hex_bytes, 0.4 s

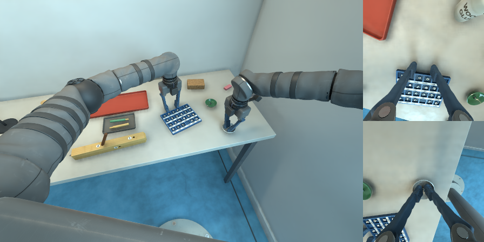R 222 602 445, 0 100 0, 51 0 -86, 5. L -51 605 579, 0 100 0, 86 0 51, 40. Camera 620, 0 78 62, 100 0 0

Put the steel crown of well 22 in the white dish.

800800800800800800E667F77F67FF800800800ADD
